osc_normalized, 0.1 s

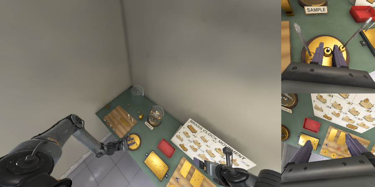R 404 -248 347, 24 9 -97, 35 -94 0, 94. L 314 180 37, 69 -44 -57, -54 -84 0, 27. Base. Camera 221 40 967, 49 32 -81, 55 -84 0

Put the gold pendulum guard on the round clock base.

[0.000, 0.000, 0.000, 0.000, 0.000, 0.000, -1.00, 0.000, 0.000, 0.000, 0.000, 0.000, 0.000, 0.22, 0.000, 0.000, 0.000]
